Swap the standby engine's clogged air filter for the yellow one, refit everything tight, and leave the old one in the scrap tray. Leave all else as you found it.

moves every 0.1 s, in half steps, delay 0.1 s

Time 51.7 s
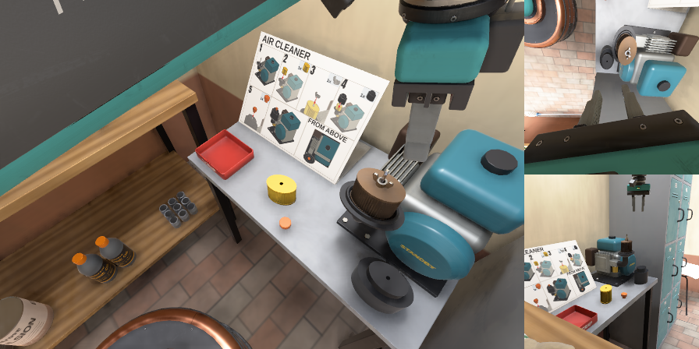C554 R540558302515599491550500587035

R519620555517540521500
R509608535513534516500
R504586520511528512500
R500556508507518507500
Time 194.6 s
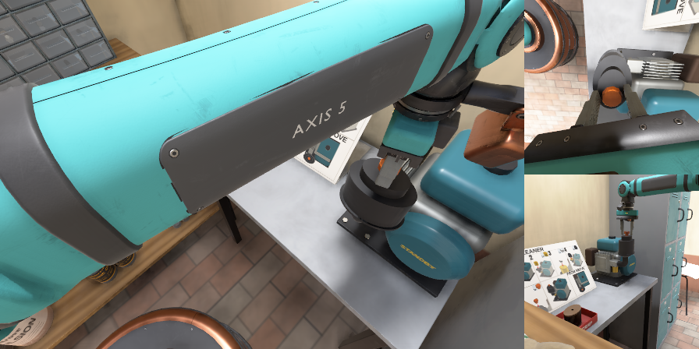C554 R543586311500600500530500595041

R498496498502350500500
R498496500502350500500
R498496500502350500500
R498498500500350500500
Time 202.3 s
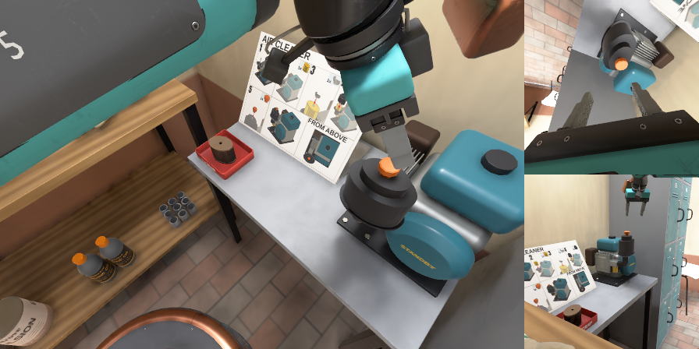C554 R533561302552585499502500600068

R419516451503462465500
R417508451505462464500
R419504453507464466503
R429500459508468470500
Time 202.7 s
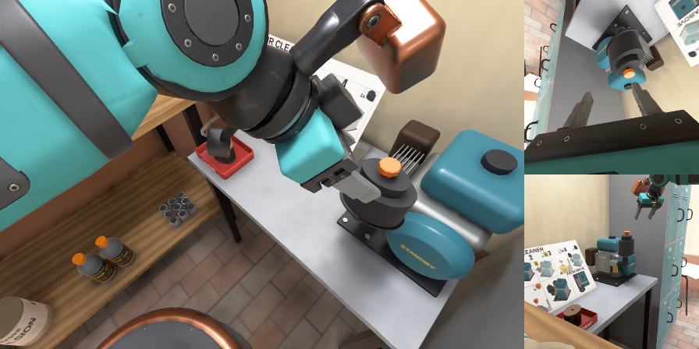C554 R521564295566574512481500598068

R444498466507476476500
R465498478
hold
hold
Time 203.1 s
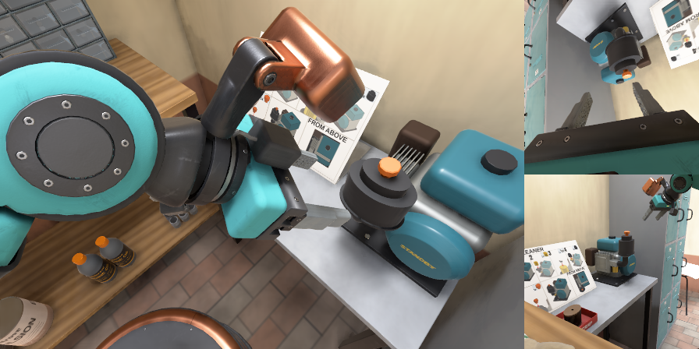C554 R513564290573564524469500595071

R498500498500498500500
hold
hold
hold
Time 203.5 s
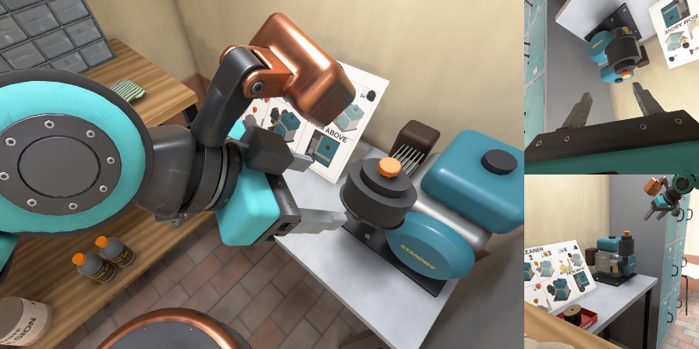C554 R513564290573564524468500595071

hold
hold
hold
R500498500
R502498500
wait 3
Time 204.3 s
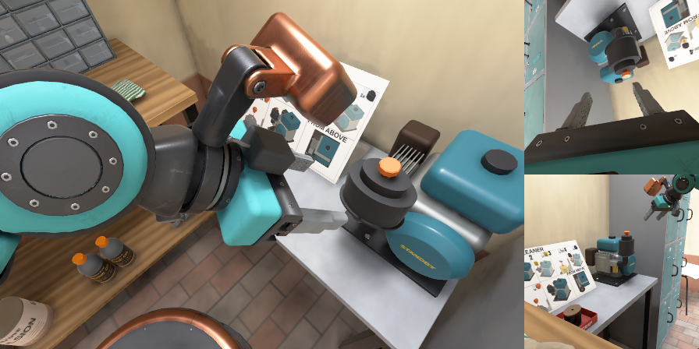C554 R513564290573564524468500595071

hold
hold
hold
hold
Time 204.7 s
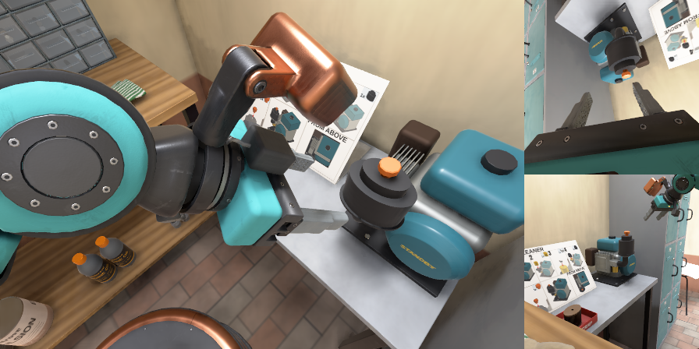C554 R513564290573564524468500595071

hold
hold
hold
hold
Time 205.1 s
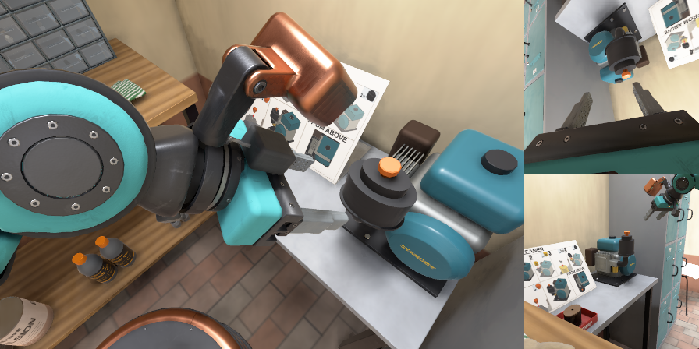C554 R513564290573564524468500595071

done
